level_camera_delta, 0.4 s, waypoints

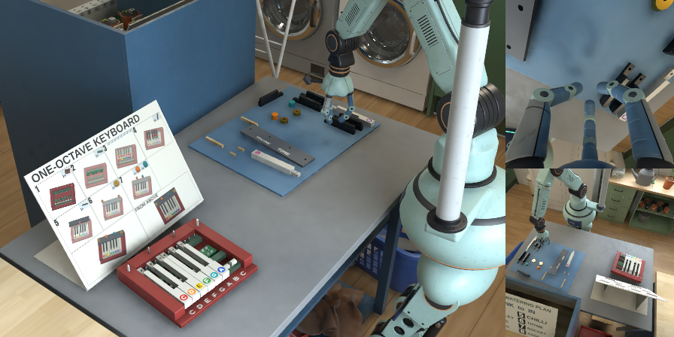R 259 1060 1735, -1 100 -2, 66 2 75, 26, tips 0 -21 147, 18 10 147, -18 10 147. Base. Camera 1140, 1 59 81, 100 -1 0

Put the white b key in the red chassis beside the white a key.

R570507610501500499499t500500500i500500500m500500500 B500500500
